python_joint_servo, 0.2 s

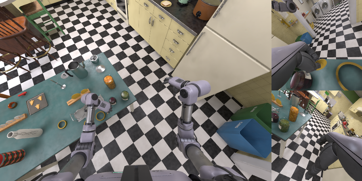R joints 9 11 127 27 -100 -15, 460 -250 286, 0 0 -100, 87 50 0, 96, tips 15 -12 123, 26 105 124, 5 106 125, -16 106 122, -40 102 103. L joints 4 10 93 48 -110 -102, 352 242 69, -2 -2 -100, 39 92 -3, 0, tips 15 -41 124, 21 -56 125, 5 -55 125, -11 -51 121, -29 -52 110. Torso joints 661. Base. Camera 216 -2 888, 37 -1 -93, -3 -100 0
right.servo_j([0.150, 0.185, 2.221, 0.479, -1.737, -0.260])
right.gripper.move(0.096)
right.move_thumb(0.015, -0.012, 0.123)
right.move_index(0.026, 0.105, 0.124)
right.move_middle(0.005, 0.106, 0.125)
right.move_ring(-0.016, 0.106, 0.122)
right.move_little(-0.040, 0.102, 0.103)
left.servo_j([0.073, 0.182, 1.631, 0.841, -1.924, -1.787])
left.gripper.move(0.000)
left.move_thumb(0.015, -0.041, 0.124)
left.move_index(0.021, -0.056, 0.125)
left.move_middle(0.005, -0.055, 0.125)
left.move_ring(-0.011, -0.051, 0.121)
left.move_little(-0.029, -0.052, 0.110)
torso.move(0.661)
base.move(0.000, 0.000, 0.000)

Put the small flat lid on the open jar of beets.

left.servo_j([0.067, 0.193, 1.737, 0.855, -1.942, -1.519])
left.move_thumb(0.016, -0.053, 0.120)
left.move_index(0.020, -0.049, 0.123)
left.move_middle(0.005, -0.053, 0.123)
left.move_ring(-0.011, -0.049, 0.121)
